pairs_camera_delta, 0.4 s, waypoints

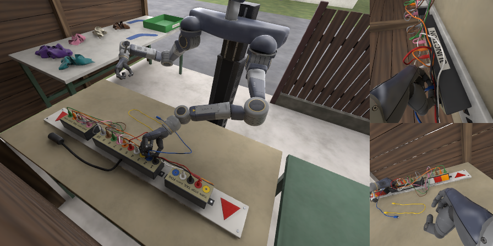R -353 -276 1061, 56 83 2, -68 48 -55, 11, tips 18 28 106, 18 65 108, 7 43 75, -10 41 66, -22 39 59. L -154 147 721, -16 96 -24, 99 16 1, 0, tips 16 -36 106, 18 -56 109, 6 -45 62, -11 -43 56, -22 -42 51. Base. Camera 1482, 6 -72 -70

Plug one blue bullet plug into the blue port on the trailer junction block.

R: position x=+0 y=+0 z=+0 rotation rx=+0.0 ry=+0.0 rz=+0.1 grip=+1 thumb thumb_x=+0 thumb_y=+0 thumb_z=+0 index index_x=+0 index_y=+0 index_z=+0 middle middle_x=+0 middle_y=+0 middle_z=+0 ring ring_x=+0 ring_y=+0 ring_z=+0 little little_x=+0 little_y=+0 little_z=+0 | L: position x=-1 y=-1 z=+0 rotation rx=+0.0 ry=+0.1 rz=+0.0 grip=+1 thumb thumb_x=+6 thumb_y=-24 thumb_z=-15 index index_x=+6 index_y=+28 index_z=-20 middle middle_x=+0 middle_y=+0 middle_z=+1 ring ring_x=+0 ring_y=+1 ring_z=+1 little little_x=+1 little_y=+0 little_z=+0 | base forward=+0 left=+0 turn_left=+0.0
